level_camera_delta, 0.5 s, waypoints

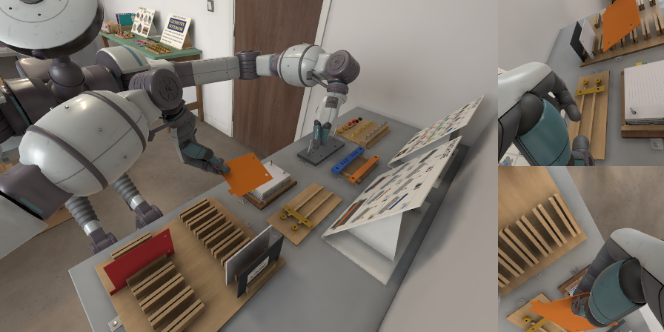R -49 406 498, 85 51 -13, -40 79 47, 0, tips 21 49 153, 25 65 155, 9 56 78. L 255 423 677, 0 100 0, 30 0 95, 12, tips 24 -35 133, 26 -81 135, 8 -54 93. Base. Camera 584, 4 62 79, 100 -6 0

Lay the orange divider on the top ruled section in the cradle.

R556559608464495469500t502516494i503483493m500500500 L500500500500500500499t500500500i500500500m500499499 B500500500
